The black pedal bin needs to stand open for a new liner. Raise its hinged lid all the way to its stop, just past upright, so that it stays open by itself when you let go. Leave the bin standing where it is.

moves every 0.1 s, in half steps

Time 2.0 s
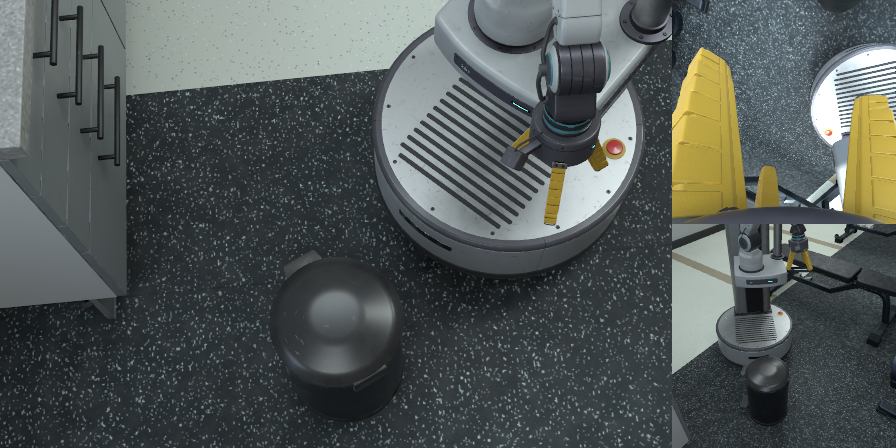C569 R559830386501598481424513564101e555734453

R497500500
R487508493499504499500
R471520478496512499500
R452536465493520498500
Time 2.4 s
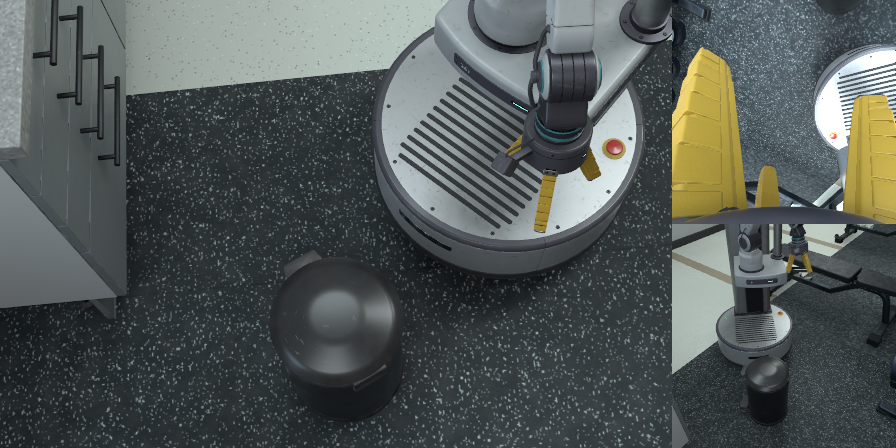C569 R555833383500598479428515568101e554735451

R436546457493526498500
R421554456490528498500
R414556461490530498500
R411556469490532498500
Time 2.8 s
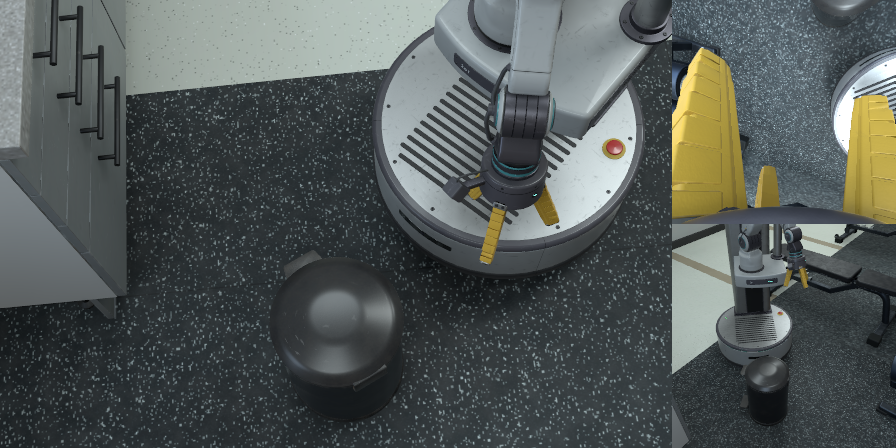C569 R539845374496597474445520581101e549739439

R407556473489534500500
R406558480489534500500
R404558487489532500500
R404558496489534500500
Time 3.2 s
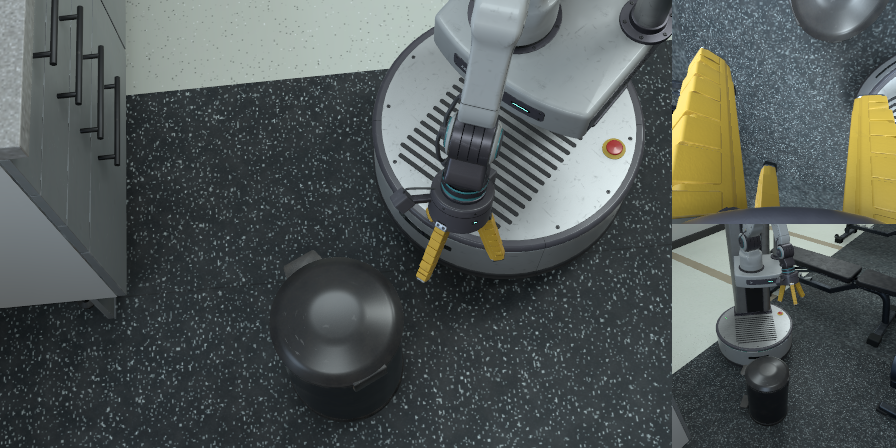C569 R521857370490594469466526590101e540746428

R405560503490534498500
R405560509490534498500
R405560514490534498500
R408560523490536498500
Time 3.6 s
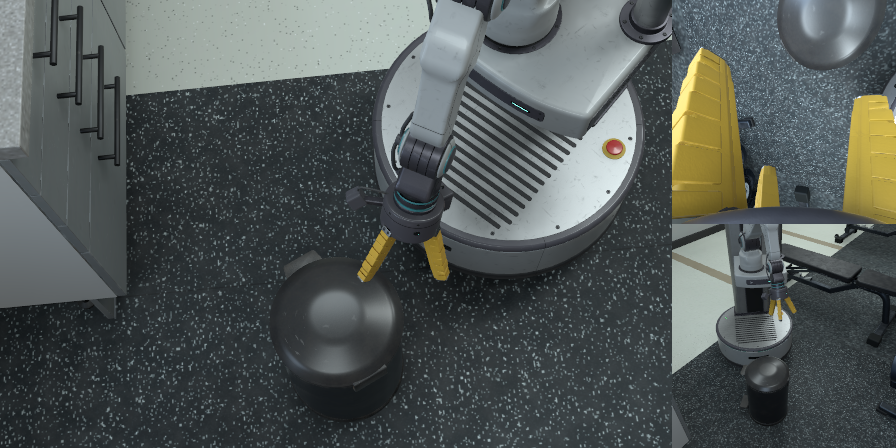C569 R502871371483593466491533594101e528755421

R409560530489536500500
R412560536489536500500
R416562540490536498500
R420562544490536498500
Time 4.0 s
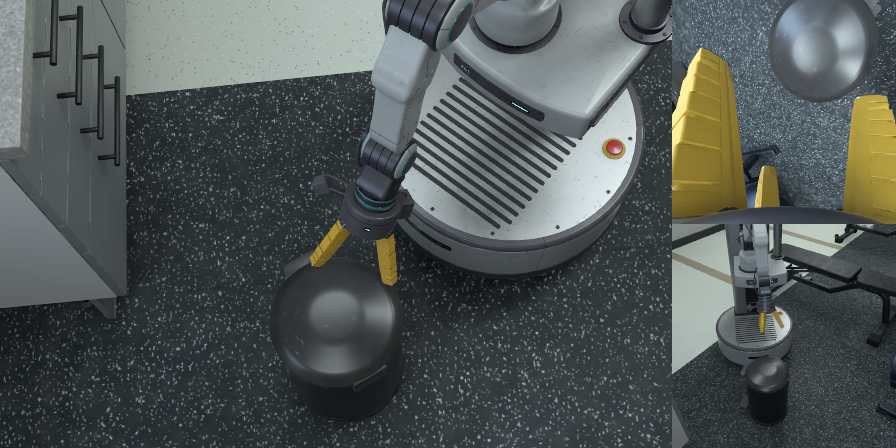C569 R484884378475590465516539590101e514765418

R423562550489534500500
R427560554489534500500
R433562557490536498500
R440562561490536498500
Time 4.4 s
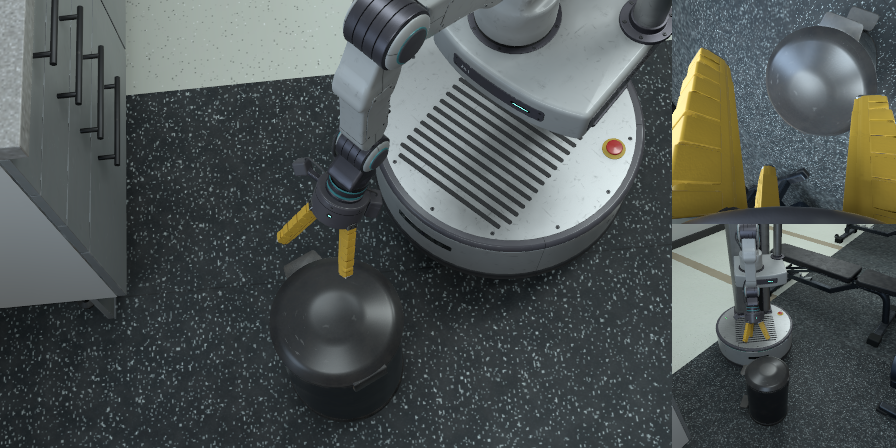C569 R470898389466588466540546580101e501777419

R444562563490534498500
R450562566490534498500
R455564569490536498500
R461566569489536500500
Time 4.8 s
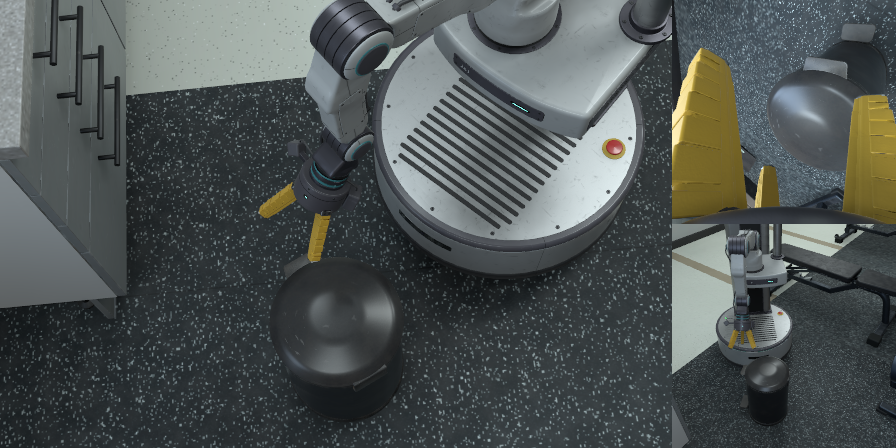C569 R460912403459586469559550563101e489791424

R467568569490534498500
R475570572489534497500
R481572572489536497500
R488578571490534496500
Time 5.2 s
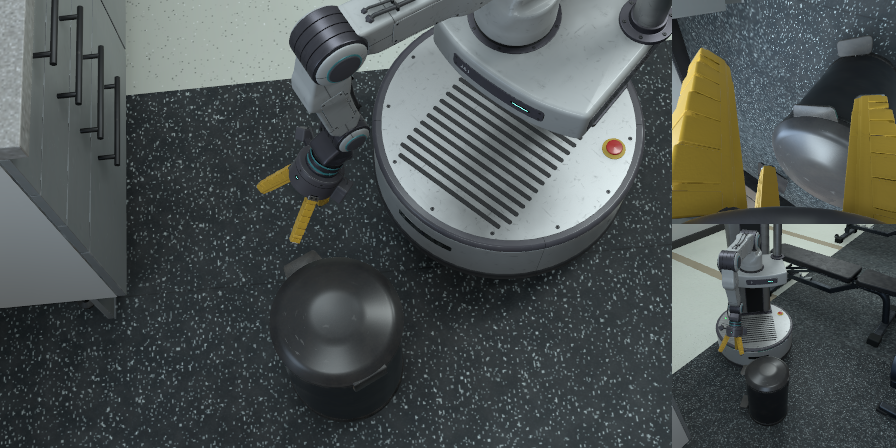C569 R455927417454585474574553541101e481807431

R493582568490534496500
R502584559490532496500
R508584548490528496500
R509572533493520496500
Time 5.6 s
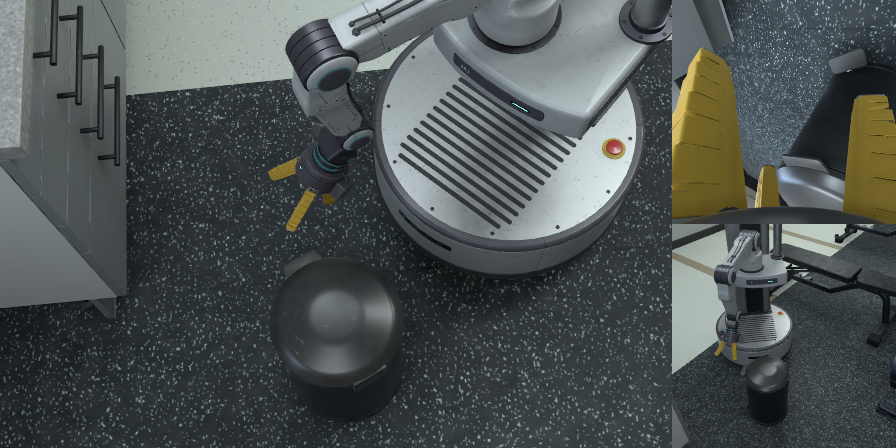C569 R456946429452585478583552519101e477826438

R508554517494512497500
R504530507
R501512504500502500500
hold
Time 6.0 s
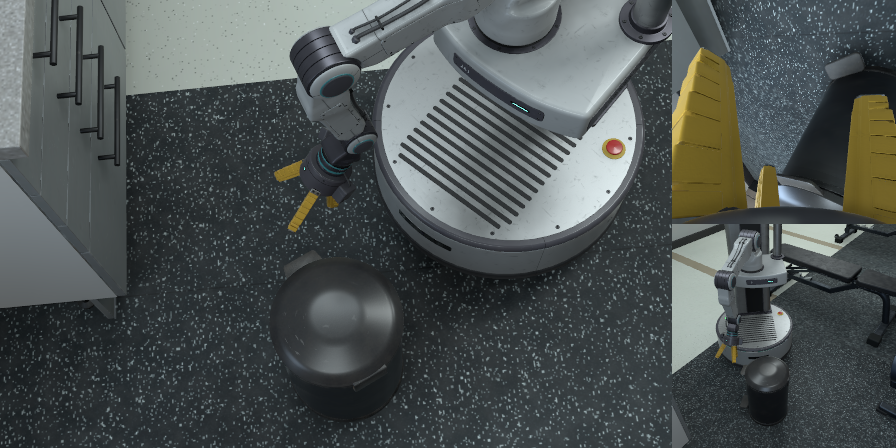C569 R456951430451585478584552515101e477834439

hold
R501504499
R503524494500498500500
R504546487500496500500
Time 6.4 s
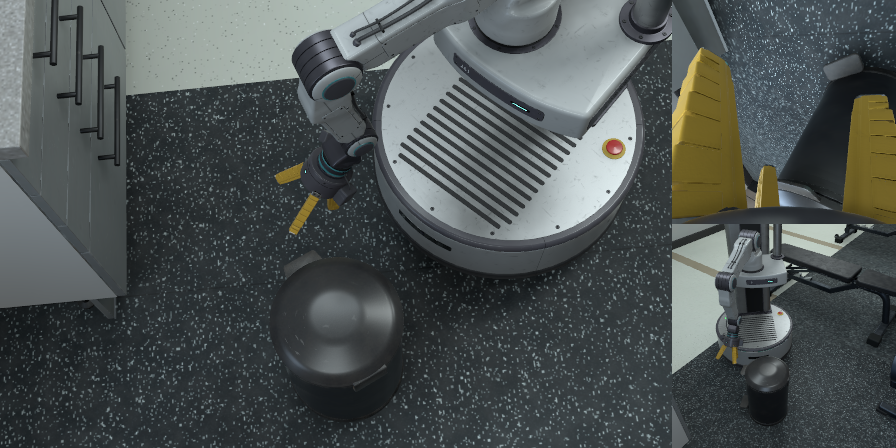C569 R457955429452585478584552516101e478836439

R506558480500494500500
R509560477500494500500
R512550472500492500500
R516534465500490500500
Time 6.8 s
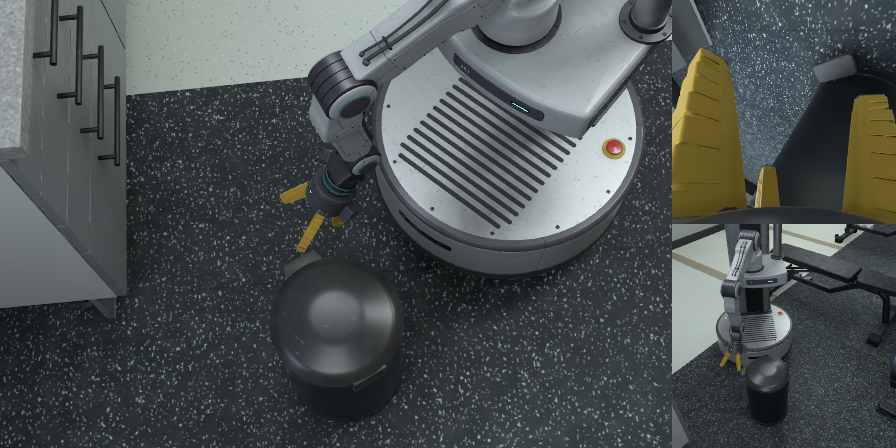C569 R459967424453585475583552520101e483848437

R516514465500490500500
R513500468500492500500
R507484479500494500500
R504472490
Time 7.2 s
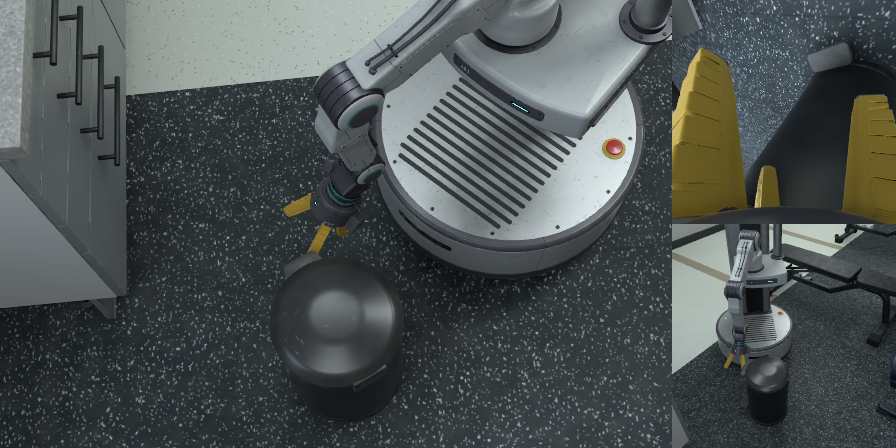C569 R461965418454585473582552525101e486848433

R501460496
R500448497
R500430494
R502418490499498501500
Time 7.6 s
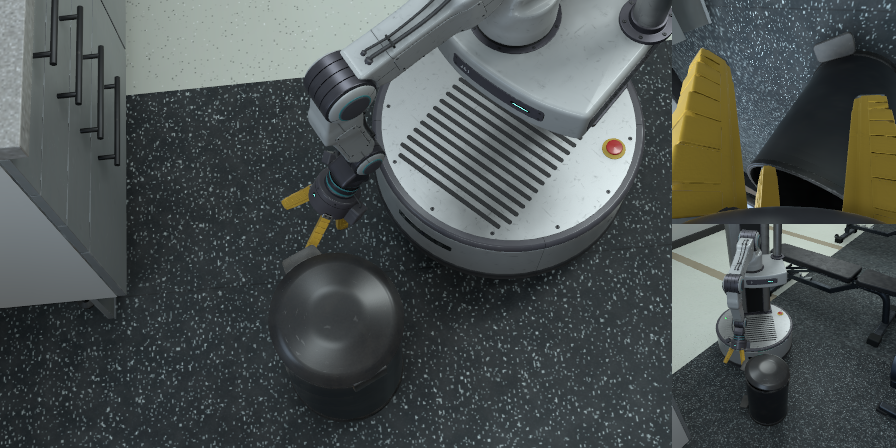C569 R461953418455585473582552525101e483837431

R504408485499496501500
R507402479500494500500
R510400470499492501500
R513404462499490501500
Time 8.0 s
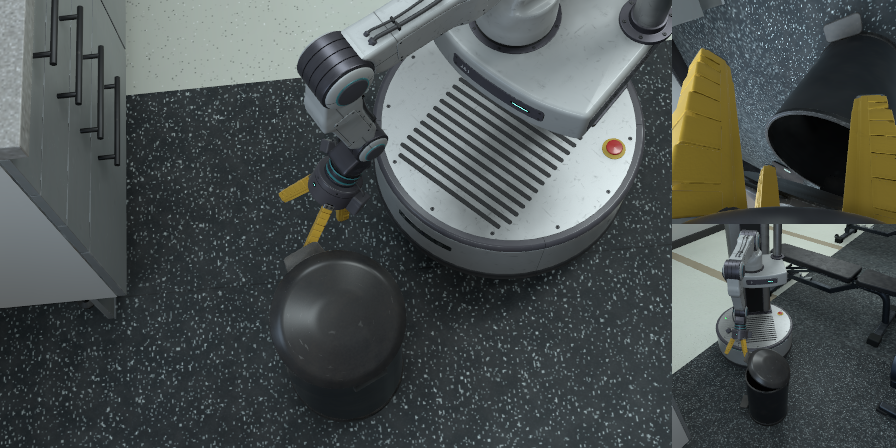C569 R463932413455584470580553529100e482817427

R518408452499488501500
R521412447499486501500
R525418440499484501500
R528424431499484501500
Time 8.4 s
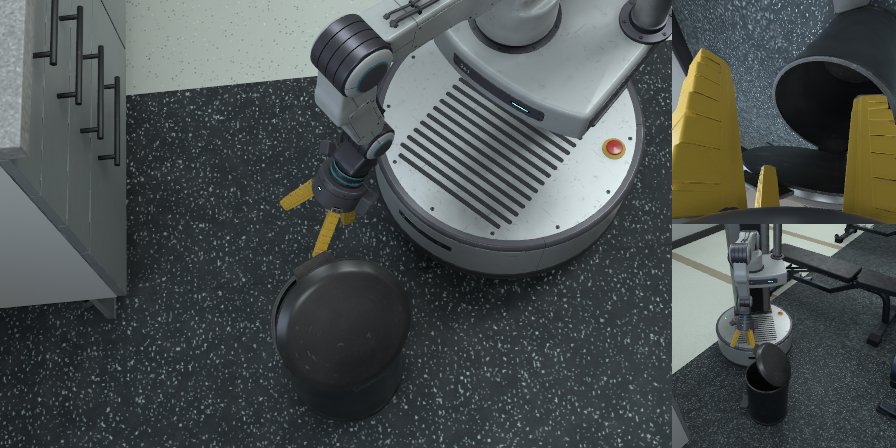C569 R467915403458584465576554537100e489798421

R532432424497482500500
R534438420496482501500
R535446416497480503500
R537456414499480501500
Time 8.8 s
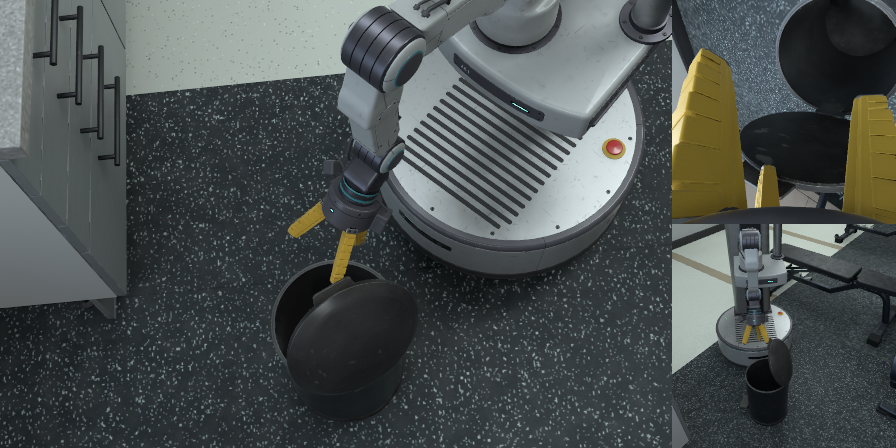C569 R475901384463583458569555547100e500785415

R536466417499482501500
R534476425497484500500
R532484435497486500500
R528488445500488500500
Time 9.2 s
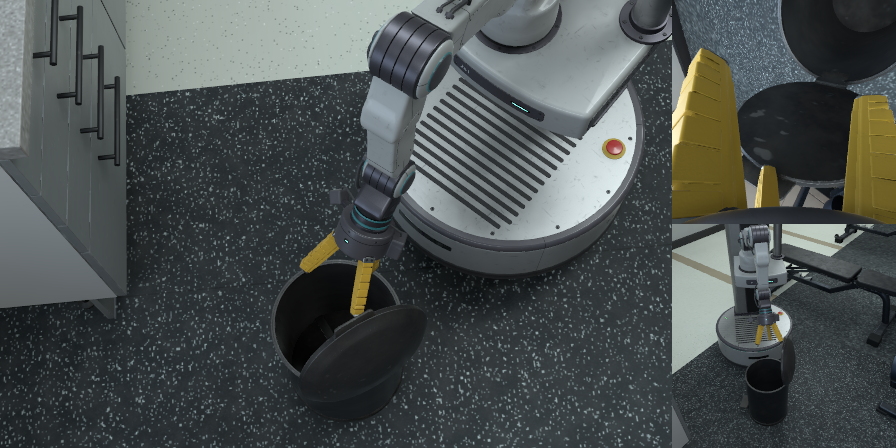C569 R481896369467582453563556554101e509781410

R523492452500490500500
R520496458499492499500
R517498463499494499500
R515498469499494501500
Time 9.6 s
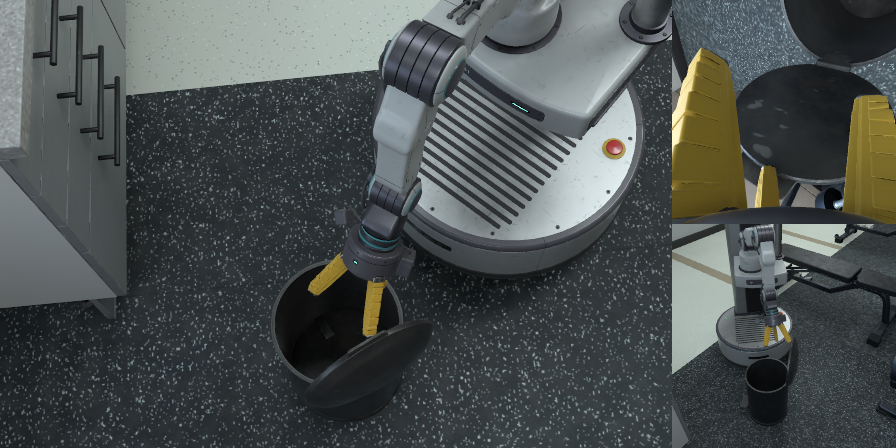C569 R485895360470582451560556558101e513782407

R513500476499494501500
R510502482500496500500
R506500489
hold
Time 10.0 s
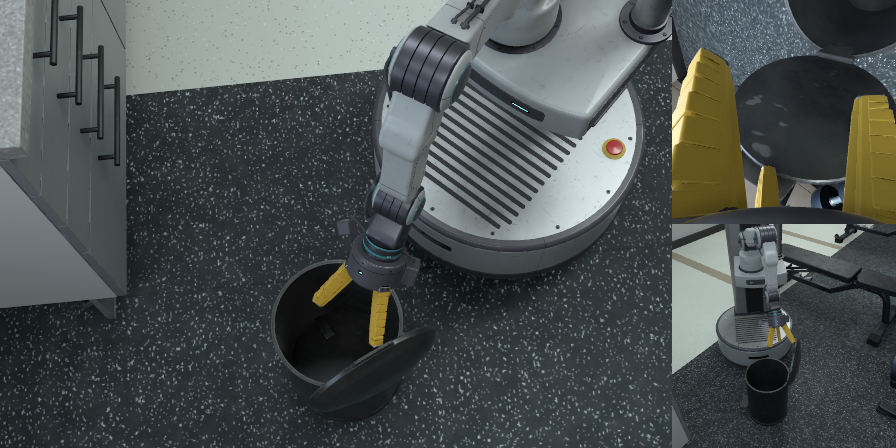C569 R487895357471582450558556559101e515783406

hold
hold
R493494521500504500500
R487484544501508499500
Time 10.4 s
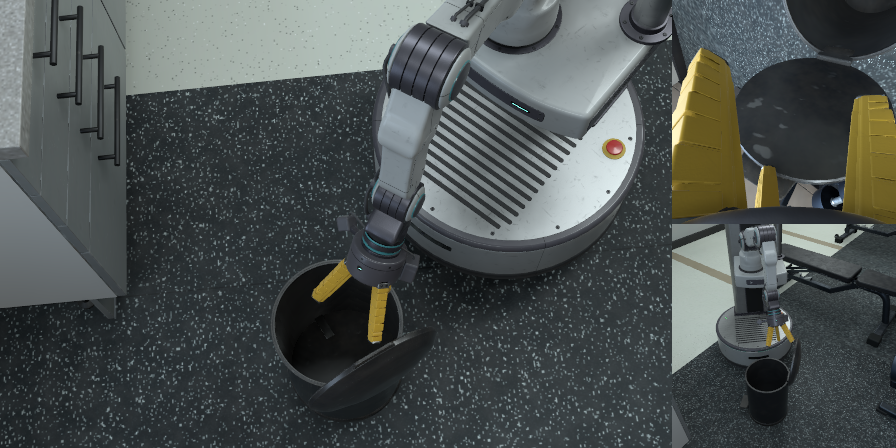C569 R486895360471582451559556558101e514782406

R484472563503510497500
R486462578504510499500
R492454583504512499500
R493450582503512497500
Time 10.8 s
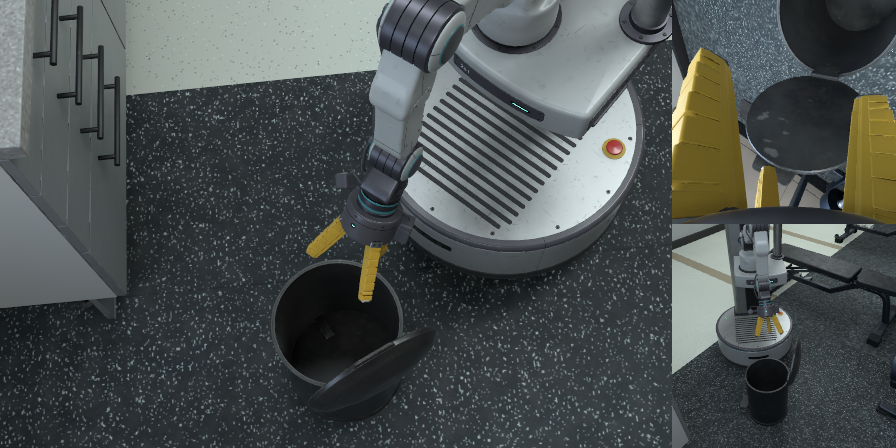C569 R484886376468584455565553555101e512772414

R496450576503512497500
R499454571503510497500
R499464554501508499500
R498476535
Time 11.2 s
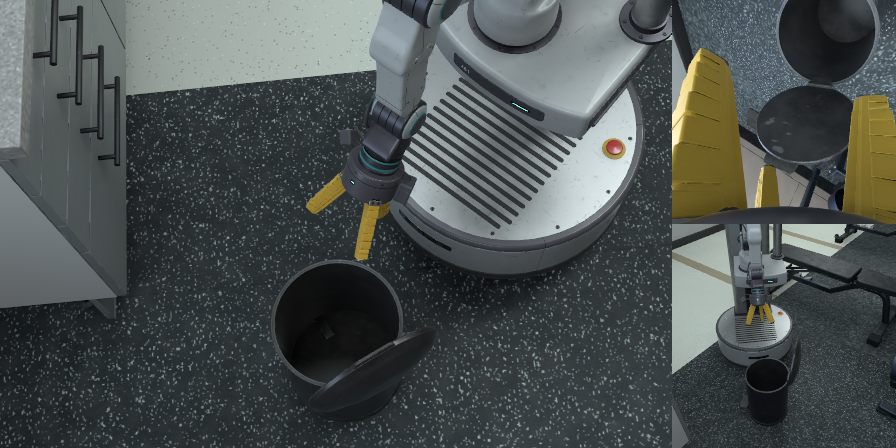C569 R484877389466585459569552551101e513761423

R498488518501502499500
hold
R497500503500500500500
R497500500
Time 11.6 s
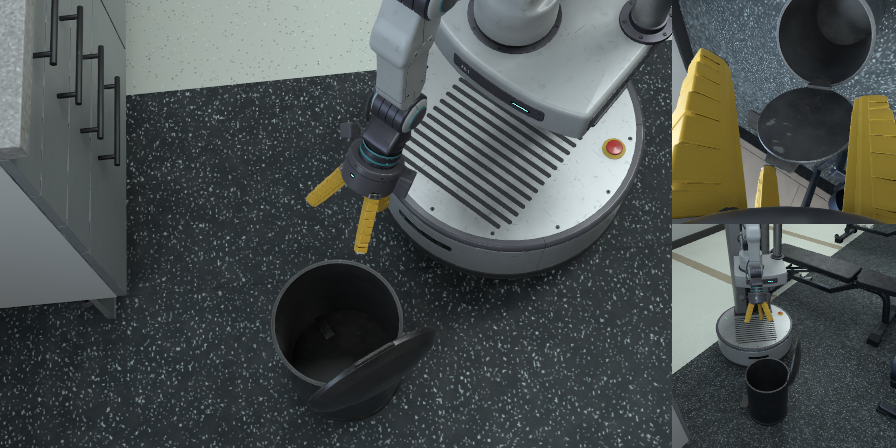C569 R484876391466585459569552551101e513759425

hold
hold
hold
hold
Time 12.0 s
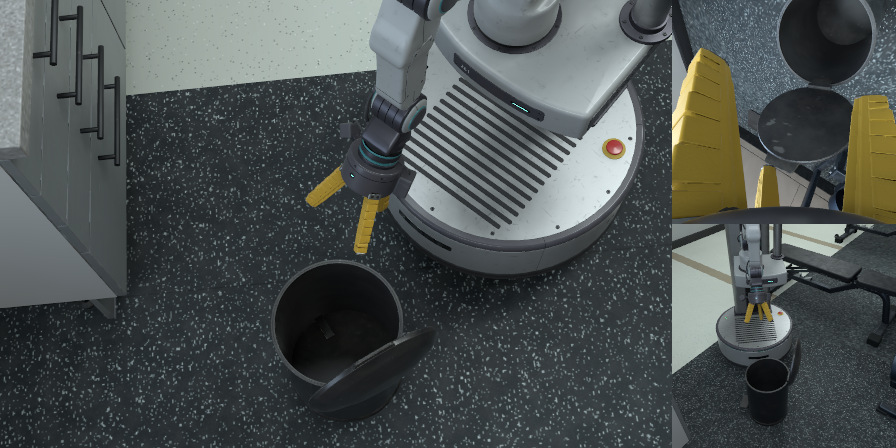C569 R484876390466585459569552551101e513759425

hold
hold
hold
hold
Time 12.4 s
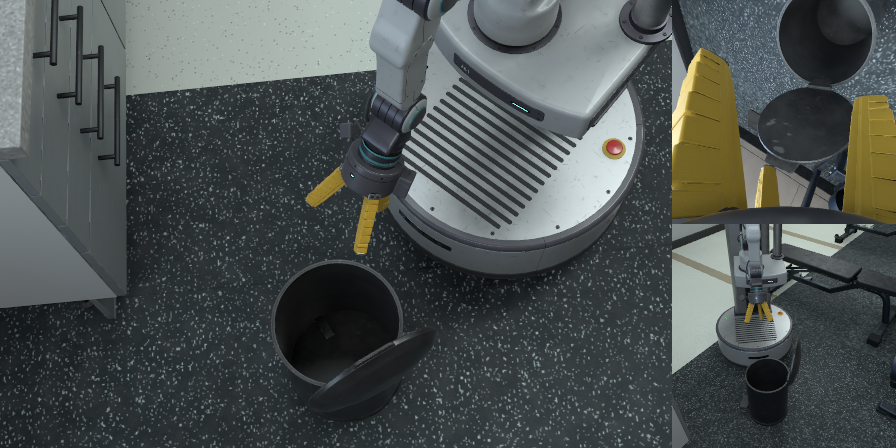C569 R484876390466585459569552551101e513759425

done
